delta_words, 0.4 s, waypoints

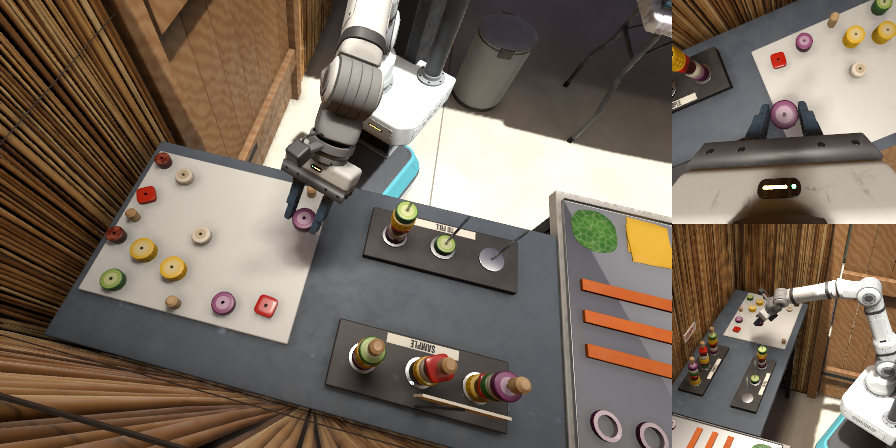R -23 527 273, -29 85 -45, -85 -1 53, 40. Camera 665, 6 89 45, 100 -6 0

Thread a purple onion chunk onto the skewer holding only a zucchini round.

R right 97 up 38 away 1 ccw 7 close 2
